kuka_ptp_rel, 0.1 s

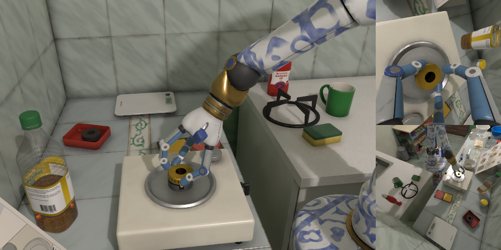R joints 94 -8 125 126 58 35 -26, 376 330 104, 16 57 -81, 95 15 29, 46, tips 0 -37 147, 15 9 141, -33 20 147. Torso joints 505. Camera -135 630 552, 72 -48 -50, -56 -83 -1

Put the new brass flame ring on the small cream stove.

GRIP(30.7)
